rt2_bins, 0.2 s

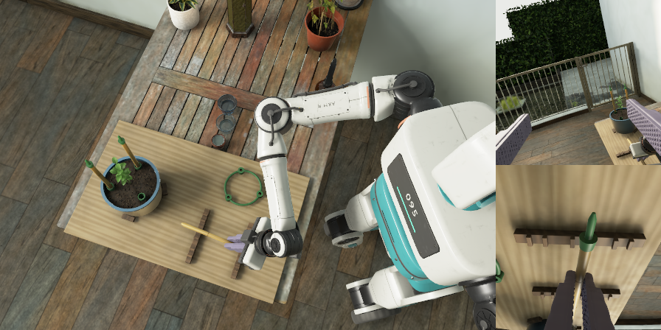R 513 -90 67, 49 -28 -83, 59 80 7, 10. L 304 315 567, 77 -63 -10, -64 -76 -11, 128. Base. Camera 519 158 1285, -8 -36 -93, -97 24 0

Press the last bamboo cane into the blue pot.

0 137 120 156 164 124 94 254 128 128 128 128 128 128 0 128 128 128
